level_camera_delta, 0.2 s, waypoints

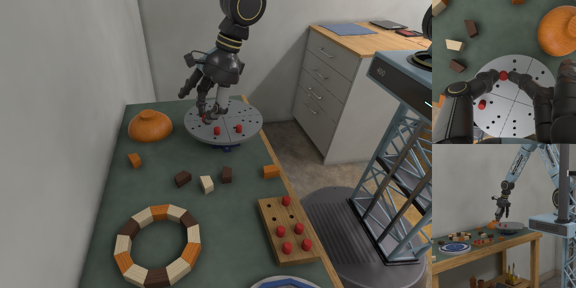R -32 357 576, -31 94 -9, -46 -7 89, 13, tips 0 -20 176, 30 106 172, 0 16 178, -30 100 174. Base. Camera 490, -1 63 78, 100 1 0

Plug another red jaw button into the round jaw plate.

R483513521501503501487t500505498i500504498m500492497r500500500 B500500500
